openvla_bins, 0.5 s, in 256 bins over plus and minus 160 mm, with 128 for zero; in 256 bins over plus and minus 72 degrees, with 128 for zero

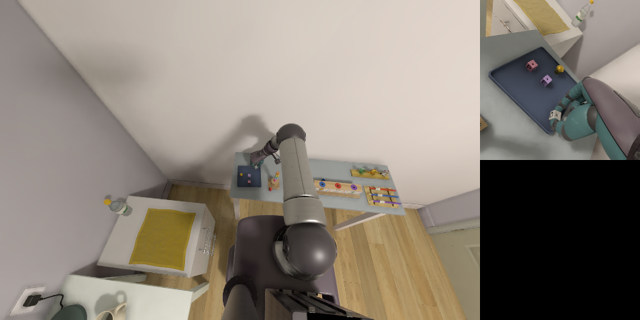R 103 43 1113, 0 53 85, -98 19 -12, 4, tips 15 33 124, 16 58 126, 6 44 68, -10 40 60, -21 40 55. Base. Head 5 59. Camera 997, 0 -52 -85

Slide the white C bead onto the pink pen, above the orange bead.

152 115 64 128 134 138 0 128 128 128 128 128 128 128 128 125 128 129 126 128 129 126 128 128 128 128 128
